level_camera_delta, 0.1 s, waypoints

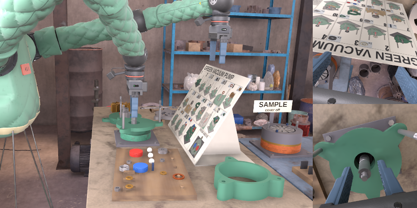R -72 288 1135, 0 100 0, -16 0 99, 43. L 229 92 1211, 0 100 0, -11 0 99, 110. Camera 389, 1 22 98, 100 -3 0

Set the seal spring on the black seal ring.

R499435493500512500500 L499500500500500500500
